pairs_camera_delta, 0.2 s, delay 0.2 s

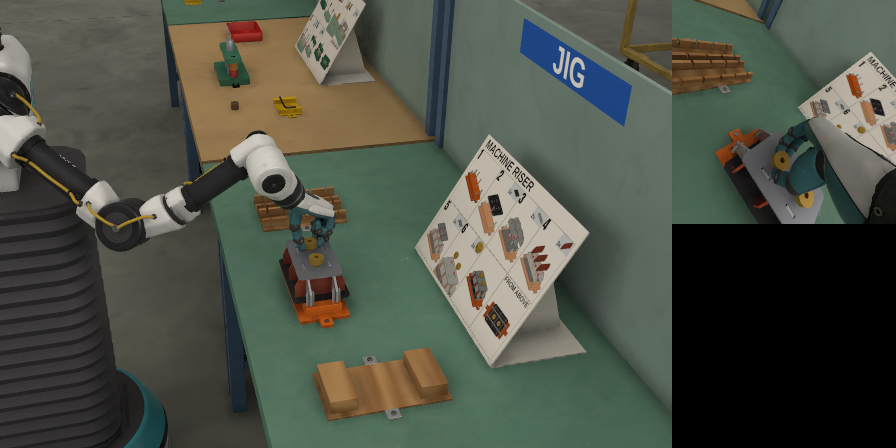R -54 36 1665, -2 87 50, 78 -30 54, 21, tips 15 29 124, 24 65 125, 6 64 124, -10 40 61, -21 40 55. Base. Camera 960, 1 -87 -50

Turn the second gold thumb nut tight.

position x=+0 y=+0 z=+0 rotation rx=-0.3 ry=+18.9 rz=+10.6 grip=-16 thumb thumb_x=+4 thumb_y=+35 thumb_z=-15 index index_x=-2 index_y=-17 index_z=-6 middle middle_x=+0 middle_y=-15 middle_z=-7 ring ring_x=+0 ring_y=+1 ring_z=-4 little little_x=+0 little_y=+1 little_z=-3 | base forward=+0 left=+0 turn_left=+0.0
